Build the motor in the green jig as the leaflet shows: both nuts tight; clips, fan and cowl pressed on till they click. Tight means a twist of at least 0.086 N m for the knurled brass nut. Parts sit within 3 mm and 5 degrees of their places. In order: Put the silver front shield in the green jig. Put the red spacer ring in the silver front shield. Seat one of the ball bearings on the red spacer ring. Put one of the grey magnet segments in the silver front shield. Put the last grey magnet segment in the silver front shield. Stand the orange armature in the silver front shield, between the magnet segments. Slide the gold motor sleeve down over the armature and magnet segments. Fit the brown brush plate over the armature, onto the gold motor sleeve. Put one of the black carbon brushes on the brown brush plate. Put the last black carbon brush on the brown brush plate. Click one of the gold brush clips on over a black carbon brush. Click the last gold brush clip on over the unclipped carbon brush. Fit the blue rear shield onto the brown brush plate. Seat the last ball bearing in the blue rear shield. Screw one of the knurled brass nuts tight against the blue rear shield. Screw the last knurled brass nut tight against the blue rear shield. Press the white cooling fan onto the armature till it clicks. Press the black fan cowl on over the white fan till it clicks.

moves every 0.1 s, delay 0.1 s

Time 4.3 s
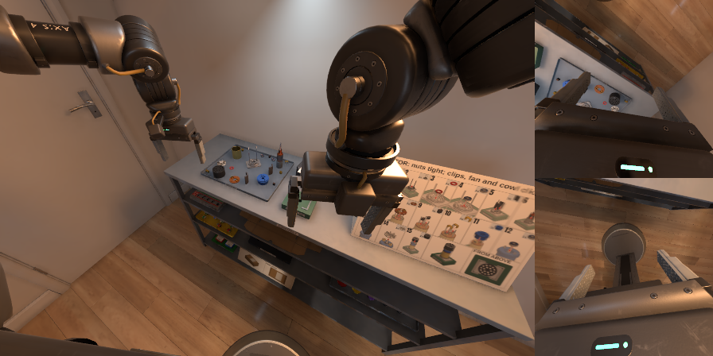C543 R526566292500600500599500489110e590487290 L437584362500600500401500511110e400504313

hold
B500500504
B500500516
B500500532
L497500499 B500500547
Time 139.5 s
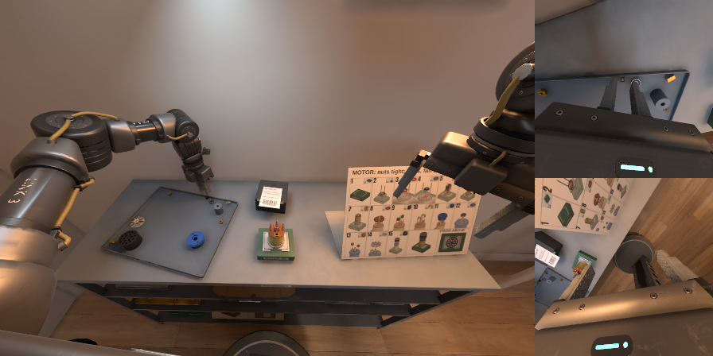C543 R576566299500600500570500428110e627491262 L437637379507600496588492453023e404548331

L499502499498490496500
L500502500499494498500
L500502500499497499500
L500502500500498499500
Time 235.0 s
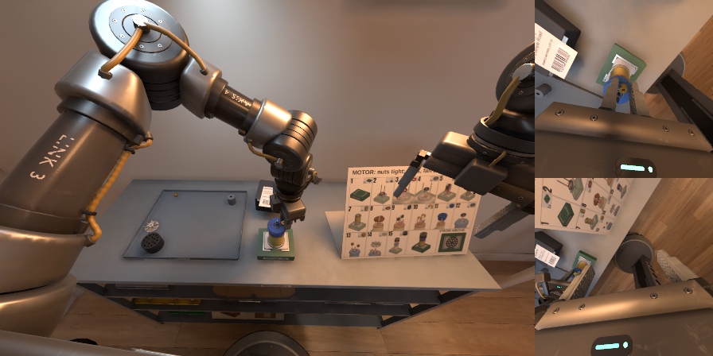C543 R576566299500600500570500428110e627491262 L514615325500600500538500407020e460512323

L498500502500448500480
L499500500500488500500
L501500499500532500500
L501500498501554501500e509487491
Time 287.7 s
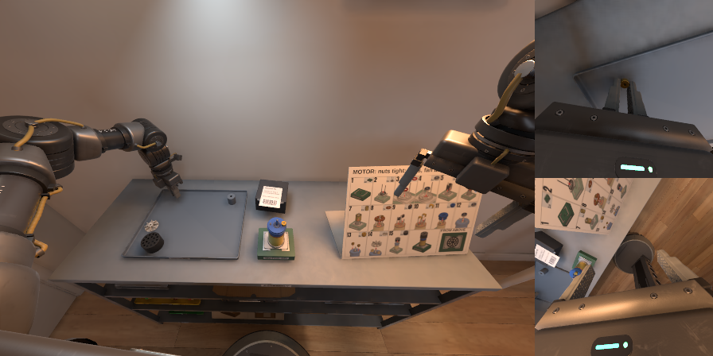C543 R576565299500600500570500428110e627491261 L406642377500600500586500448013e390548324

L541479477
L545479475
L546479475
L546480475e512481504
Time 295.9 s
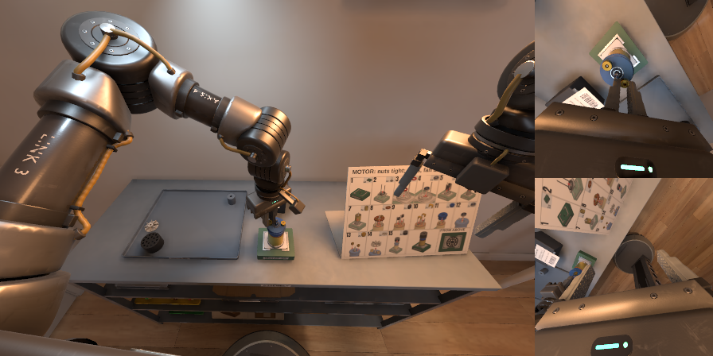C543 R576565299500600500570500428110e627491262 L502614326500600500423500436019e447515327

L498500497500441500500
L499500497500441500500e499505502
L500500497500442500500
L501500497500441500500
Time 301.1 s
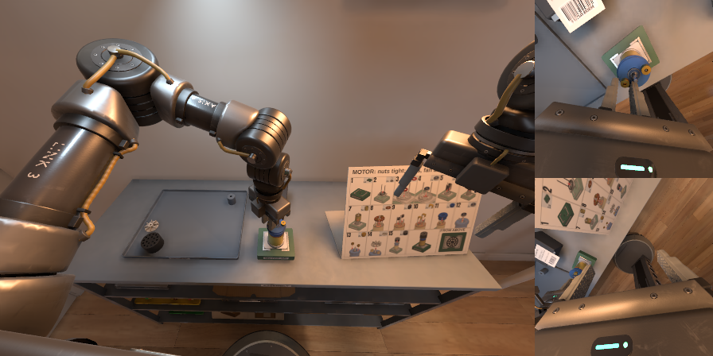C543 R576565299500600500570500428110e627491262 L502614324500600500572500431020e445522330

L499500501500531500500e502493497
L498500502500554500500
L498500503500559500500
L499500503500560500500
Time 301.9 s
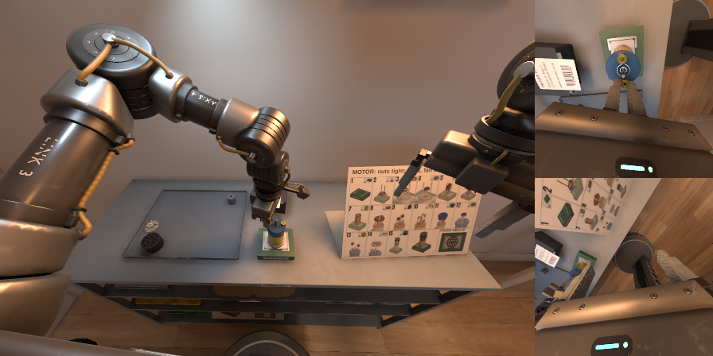C543 R576566299500600500570500428110e627491262 L502614325500600500466500406013e446518329

L501500502501552500510
L500499500500512500507
L498499499500469500500
L498500498500446500500e497506503
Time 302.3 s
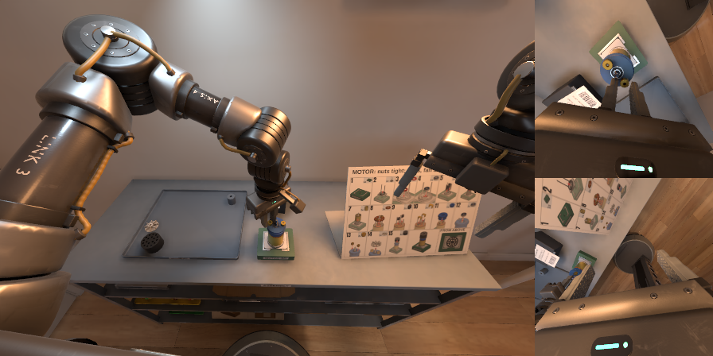C543 R576566299500600500570500428110e627491262 L502614326500600500424500435020e447516328

L498501497500442500500
L499500497500441500500
L500500497500440500500
L501500497500440500500e500505502
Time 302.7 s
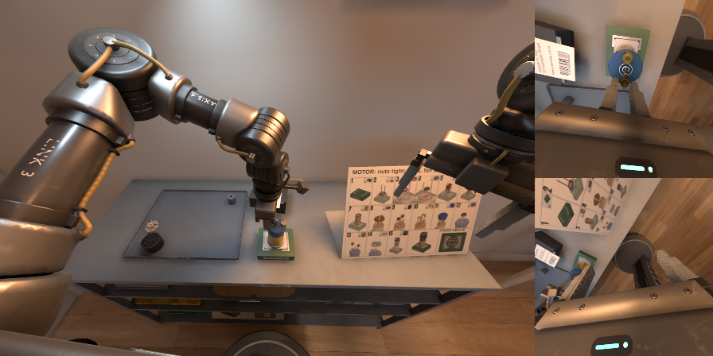C543 R576566299500600500570500428110e627491262 L502614325500600500497500400020e446519329

L501500498500442500500
L501500498500442500500
L501500498500449500480
L500500499500488501500
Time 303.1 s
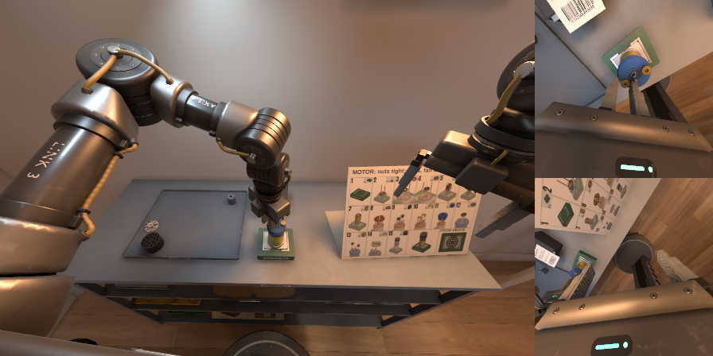C543 R576566299500600500570500428110e627491262 L502614324500600500573500431020e445522330

L499500501500532501500
L499500502500554500500e501490496
L498499503500558500500
L498499503500560500500
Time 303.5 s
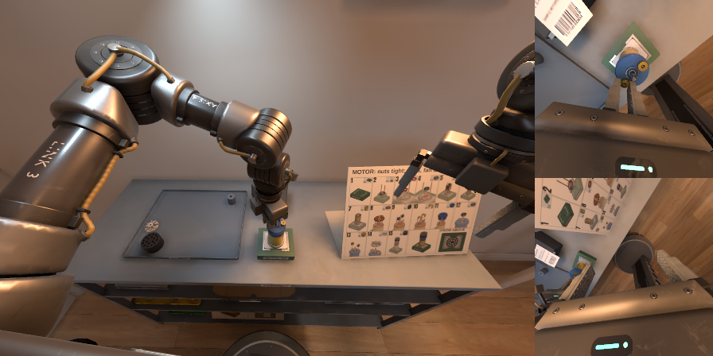C543 R576566299500600500570500428110e627491262 L502614324500600500548500412014e446521330

L499499503500559500500
L500499503500559500500
L500499503500558500500
L501499502500559500500e504490495
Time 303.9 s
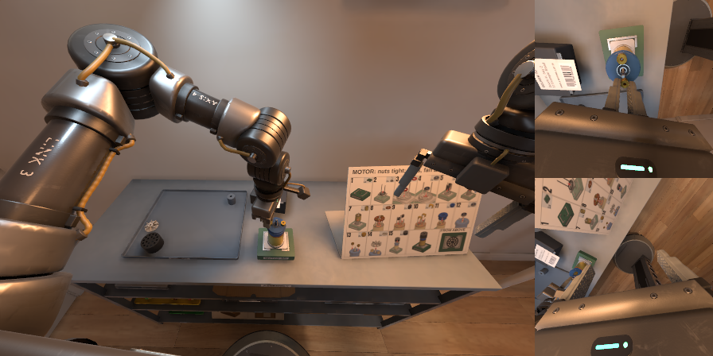C543 R576565299500600500570500428110e627491262 L502614325500600500456500410013e446518329

L501499502500555500500
L501499501500534500500
L500499501500513500500
L499499500500503500500
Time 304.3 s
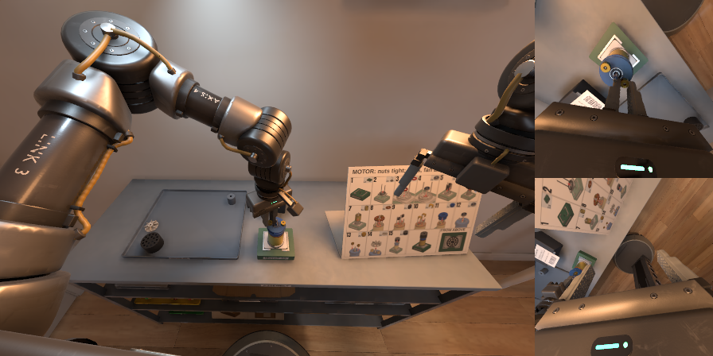C543 R576565299500600500570500428110e627491262 L502614326500600500411500454013e448515327

hold
L499499500500496500510
L498499499500476500507
L497499499500455500500
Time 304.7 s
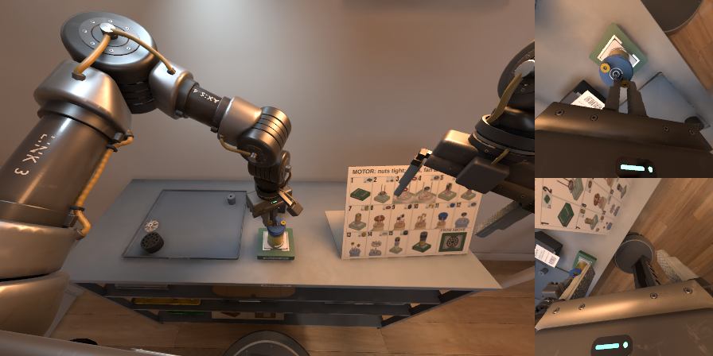C543 R576565299500600500570500428110e627491262 L502614326500600500414500450013e448515327

L497499498500444500500e497505503
L499500497500442500500
L500500497500441500500
L500500497500441500500
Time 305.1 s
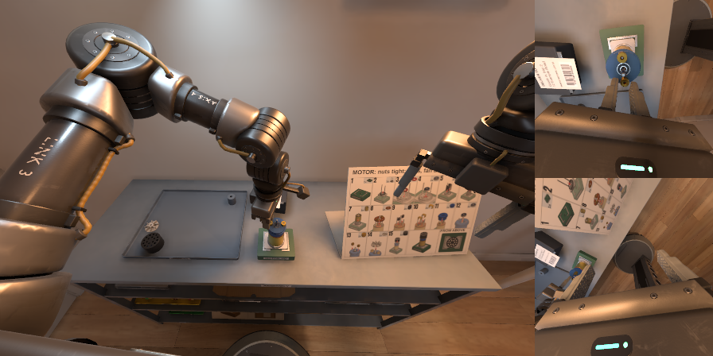C543 R576566299500600500570500428110e627491262 L502614325500600500476500403020e446518329

L500501497500441500500
L501500497500441500500e500506502
L501500497500442500500
L502500497500449500480
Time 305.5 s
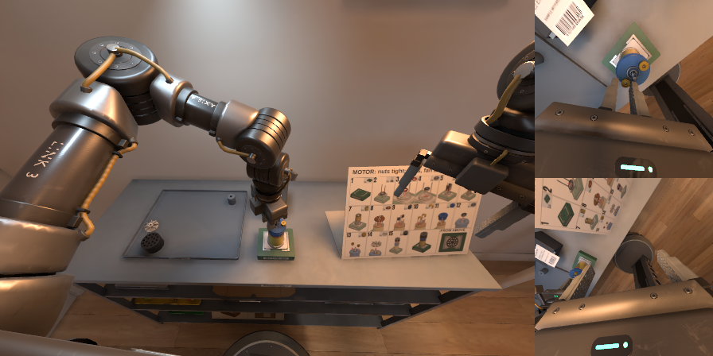C543 R576565299500600500570500428110e627491262 L502614324500600500557500418020e445521330

L500500499500488500500
L499500502500531500500
L498500503500554500500e501490496
L498500503500559500500
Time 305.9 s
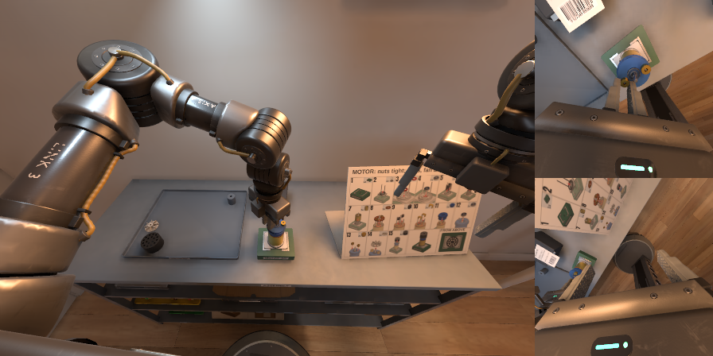C543 R576565299500600500570500428110e627491262 L502614324500600500557500418013e445522331

L499500503500559500500
L499500503500560500500
L500500503500558500500
L501500503500558500500
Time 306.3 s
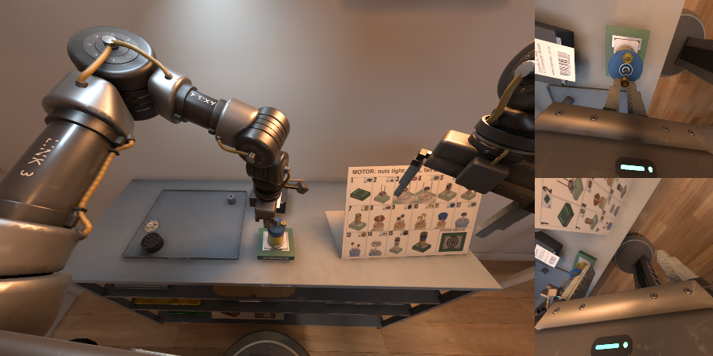C543 R576565299500600500570500428110e627491262 L502614325500600500485500401013e446519329

L501500502500559500500e506489495
L501500502500552500510
L500500500500512500507
L498500499500469500500
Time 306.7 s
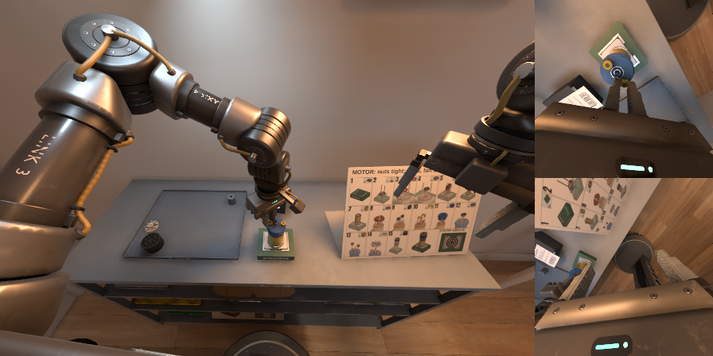C543 R576566299500600500570500428110e627491262 L502615326500600500416500445019e447515327

L497500498501446500500
L498500497500441500500
L500499497500441500500
L500499497500441500500e499505502
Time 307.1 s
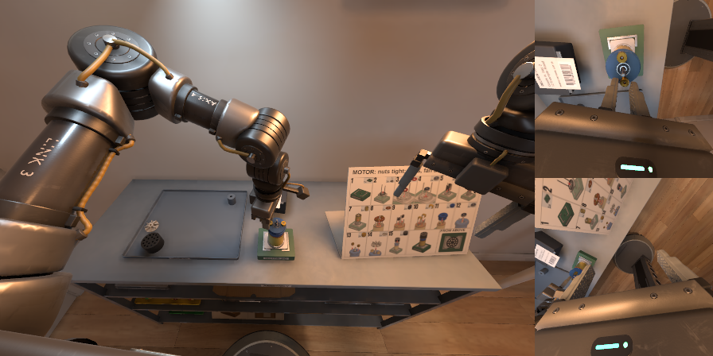C543 R576566299500600500570500428110e627491262 L501614325500600500476500403020e446518329

L500500497500441500500
L501500497500442500500
L502500497500442500500
L502500498500448500480
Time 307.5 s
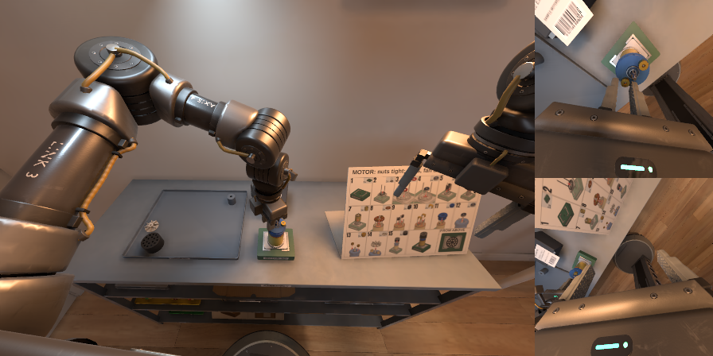C543 R576566299500600500570500428110e627491262 L502614324500600500557500418020e445521330

L500500500500489500500
L499500501500532500500e501493497
L498500502500554500500
L497500503500559500500
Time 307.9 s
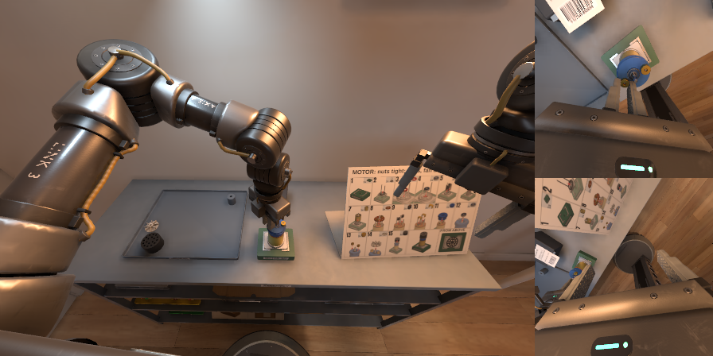C543 R576566299500600500570500428110e627491262 L502614324500600500557500418013e445522330

L498500503500559500500
L499500503501558500500
L500500503501558500500e505490495
L500500503500559500500
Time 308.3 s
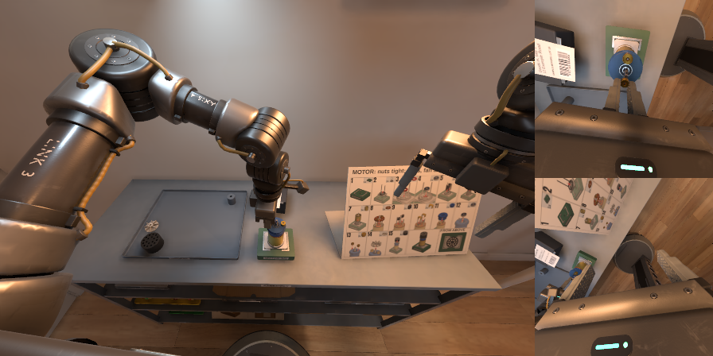C543 R576566299500600500570500428110e627491262 L502614325500600500475500403013e445519329

L500500503500559501500
L501500502500554501500
L500500501500535500500
hold
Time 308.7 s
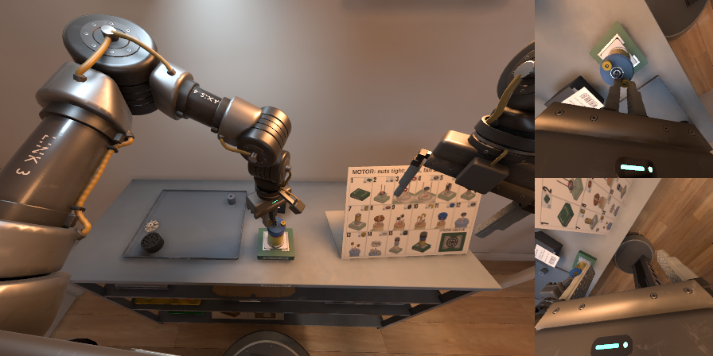C543 R576566299500600500570500428110e627491262 L502614326500600500414500450013e447516328

hold
hold
L498500499500477500510
L497500499500453501507e498504502
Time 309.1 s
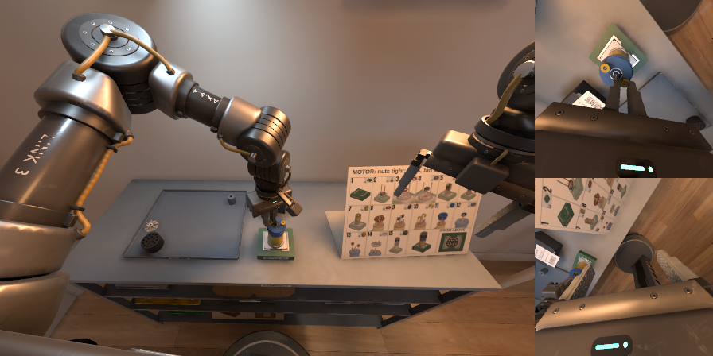C543 R576565299500600500570500428110e627491262 L502614326500600500413500451013e447515327

L497500498500442500500
L498500497500441500500
L499500497500442500500
L500500497500441500500
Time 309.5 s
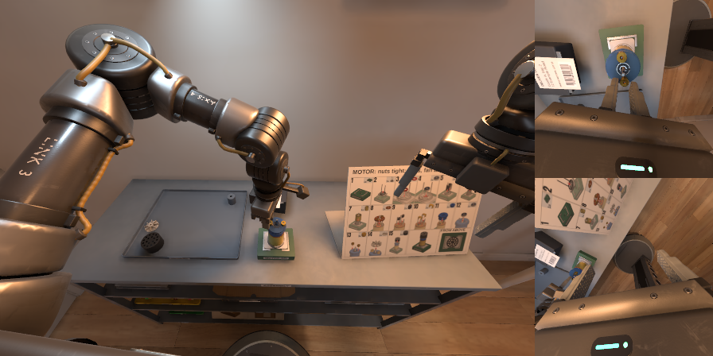C543 R576565299500600500570500428110e627491262 L501614325500600500476500403020e446518329

L501500497500441500500e500505502
L501500497500441500500
L502500497500441500500
L502500498500449500480
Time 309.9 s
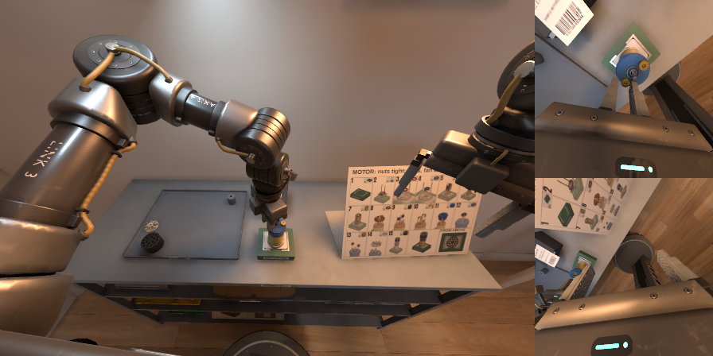C543 R576565299500600500570500428110e627491262 L502614324500600500557500418020e445521330

L500500500500488500500
L499500501500531500500
L497500502500554501500e501489496
L498500503500559501500
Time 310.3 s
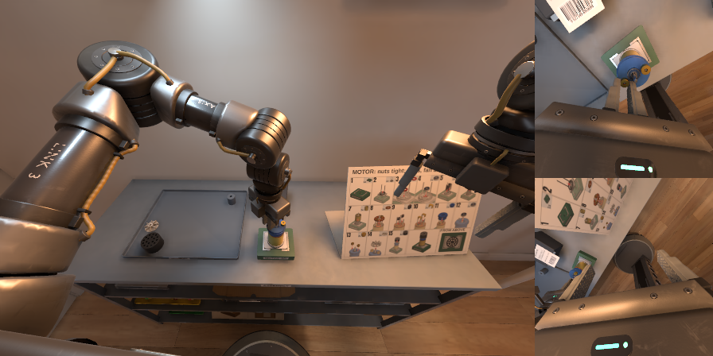C543 R576566299500600500570500428110e627491262 L502614324500600500558500418013e445523331

L498500503500560500500
L499500503500560500500
L499500503500559500500
L500500503500558500500
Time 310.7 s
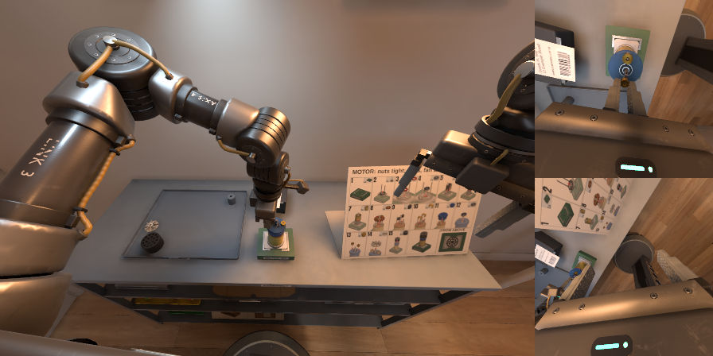C543 R576565299500600500570500428110e627491262 L502614325500600500475500403013e446519329

L501500502500559500500e504489495
L501500502500552500510
L499500500500511500507
L498500499500469500500
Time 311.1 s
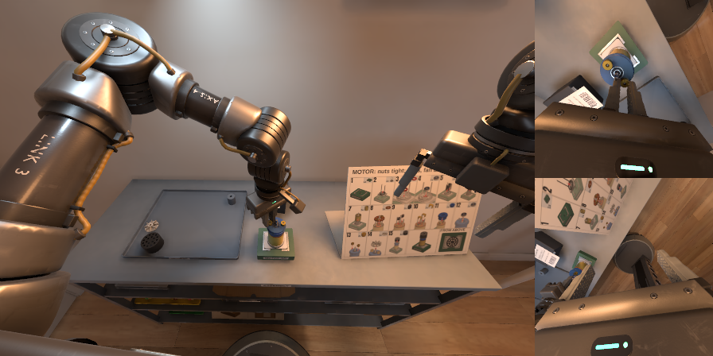C543 R576565299500600500570500428110e627491262 L502614326500600500416500445014e447515327

L498500498500446500500
L498500498500442500500
L499500497500441500500
L500499497500441500500e499505502
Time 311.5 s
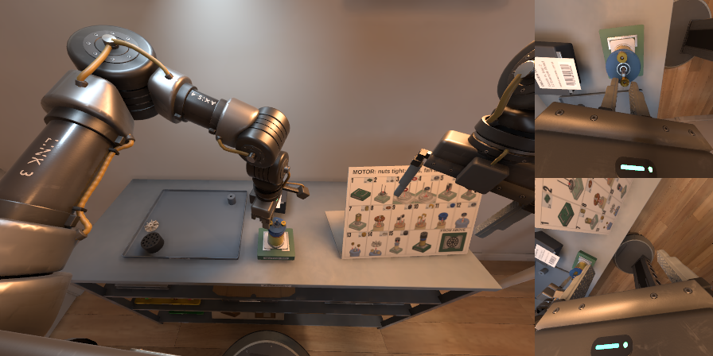C543 R576565299500600500570500428110e627491262 L501614325500600500476500403020e446518329

L501500497500441500500
L501500497500441500500
L501500497500441500500
L501500498500449500480
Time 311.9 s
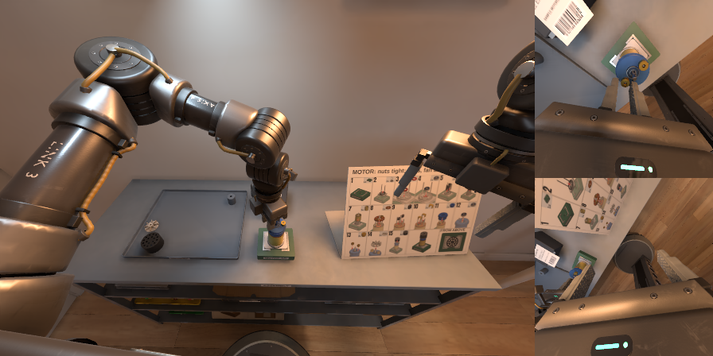C543 R576565299500600500570500428110e627491262 L502614324500600500557500418020e445521330

L500500500500488501500e501499500
L499500501500532501500
L498500502500554500500
L498500503500559500500
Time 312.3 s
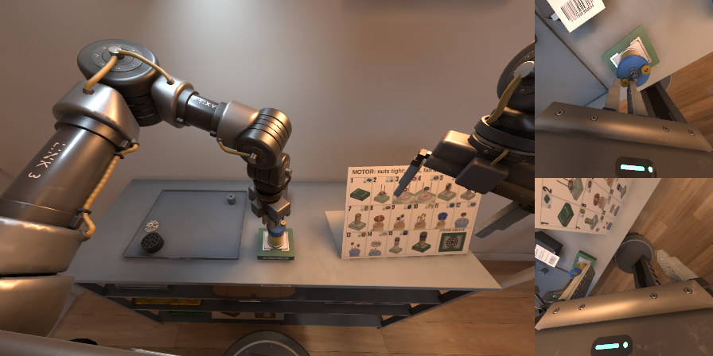C543 R576566299500600500570500428110e627491262 L502614324500600500565500424013e445522331

L498500503500560500500e501490496
L499500503500559500500
L500500503500559500500
L500500503500559500500
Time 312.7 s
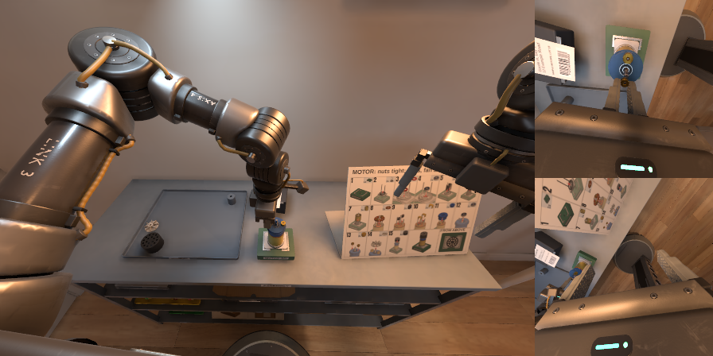C543 R576566299500600500570500428110e627491262 L502614325500600500475500403013e445519329

L501500502500559500500e505490495
L501500502500556500500
L500500501500535500500
L499500500500513500500
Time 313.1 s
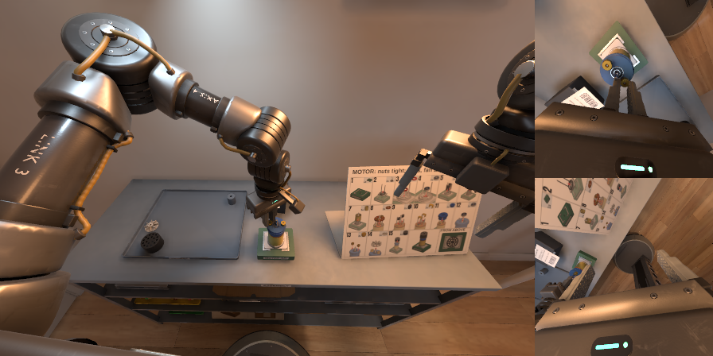C543 R576565299500600500570500428110e627491262 L502614326500600500413500450013e447515327

hold
hold
L498500499500476501510
L497500498500453501507
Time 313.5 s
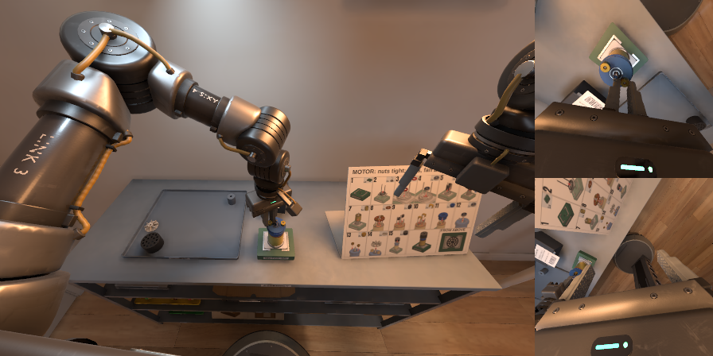C543 R576565299500600500570500428110e627491262 L502614326500600500413500452013e447515327

L497500498500442500500
L498500497500440500500
L499500497500441500500e499505502
L500500497500441500500
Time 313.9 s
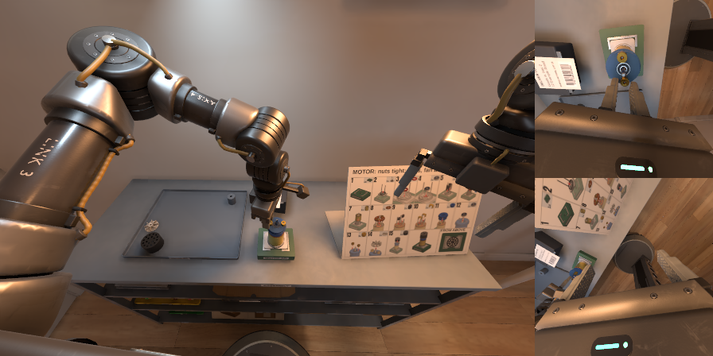C543 R576565299500600500570500428110e627491262 L502614325500600500476500403020e446519329

L501499497500441500500
L501500497500441500500
L501500498500441500500
L501500498500449500480
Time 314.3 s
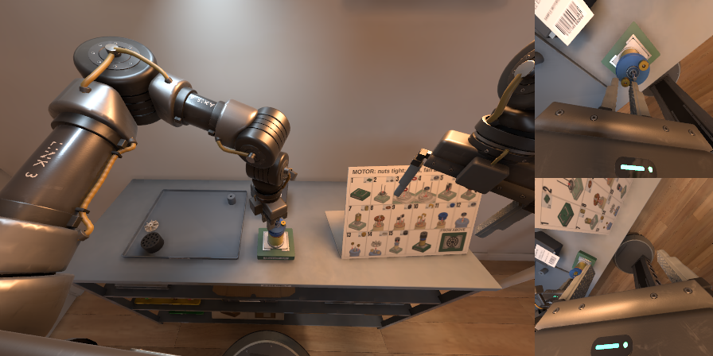C543 R576565299500600500570500428110e627491262 L502614324500600500557500418020e445521330

L500500499500488501500e503497499
L499500500500532501500
L498500502500555500500
L498500503500560500500
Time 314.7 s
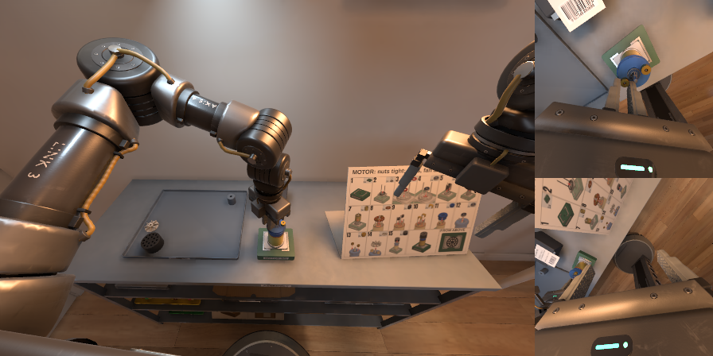C543 R576566299500600500570500428110e627491262 L502614324500600500557500418013e445522330

L498500503500559500500
L499500503500559500500
L500500503500558500500e502490496
L500499503500558500500
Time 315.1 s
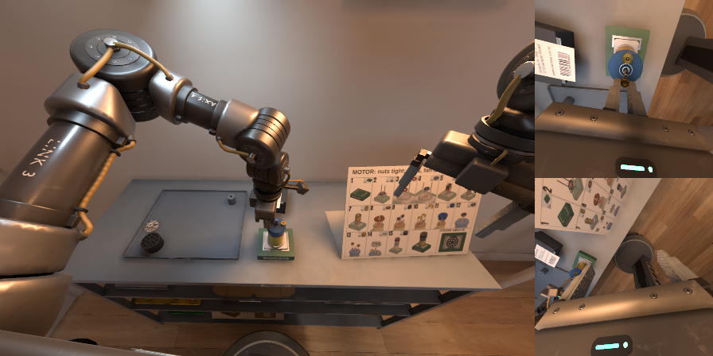C543 R576566299500600500570500428110e627491262 L502614325500600500475500403013e446519329

L501499502500559500500
L501499502500551500510
L499499500500512500507
L498499499500469500500
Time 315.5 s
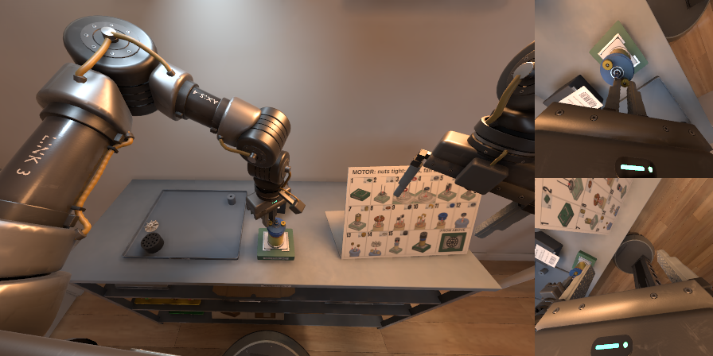C543 R576566299500600500570500428110e627491262 L502614326500600500417500445013e447516328

L497499498500446500500e497505502
L498500498500440500500
L499500497500440500500
L500500497500441500500
